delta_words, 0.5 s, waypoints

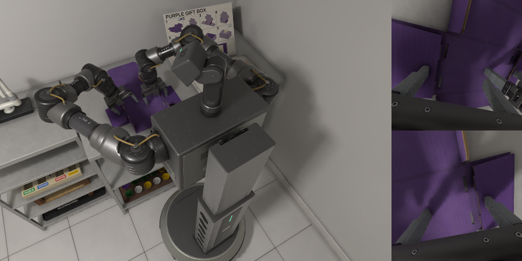R -185 1071 959, 10 99 6, 87 -11 48, 103. L -327 1043 880, 32 93 18, 81 -37 45, 104. Base. Camera 1091, 2 82 57, 100 -3 0

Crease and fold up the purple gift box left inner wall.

R right 42 up 59 away 24 tipnear 6 tipleft 9 open 1 L left 37 up 36 near 19 tipnear 6 tipleft 10 open 1
